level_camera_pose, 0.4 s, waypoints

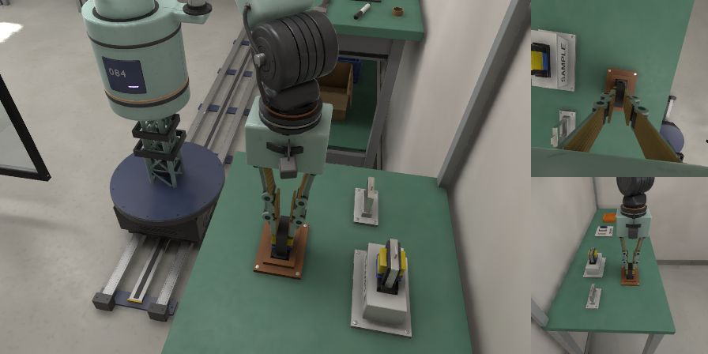R 39 592 489, 0 100 0, -98 0 19, 20. Camera 676, 1 70 71, 100 -1 0
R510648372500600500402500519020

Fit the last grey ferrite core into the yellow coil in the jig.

R510648372500600500402500519032
